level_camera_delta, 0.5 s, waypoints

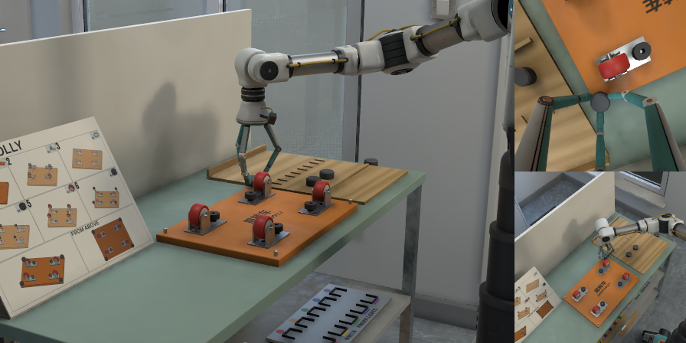R -9 592 2023, 0 100 0, -100 0 -10, 34, tips 0 -23 199, 20 12 199, -20 12 199. Base. Camera 636, 0 27 96, 100 0 0

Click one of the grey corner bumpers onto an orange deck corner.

R502506500500500500508t500542481i448471470m552469469 B500500500
